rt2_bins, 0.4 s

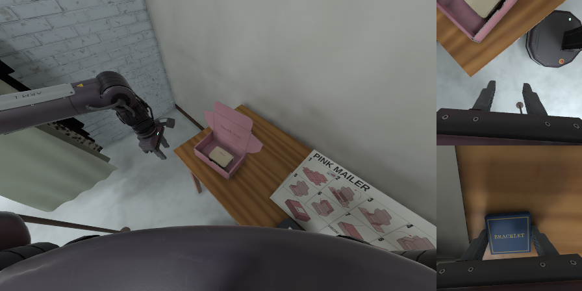R 0 -627 16, 0 0 -100, -65 -76 0, 70. L 443 217 216, -1 -14 -99, -100 0 1, 46. Base. Head 0 55. Camera 124 -2 712, 57 0 -82, 0 -100 0

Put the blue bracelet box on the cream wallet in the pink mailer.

0 125 130 138 132 128 130 101 128 128 128 128 128 128 148 128 128 128 128 128
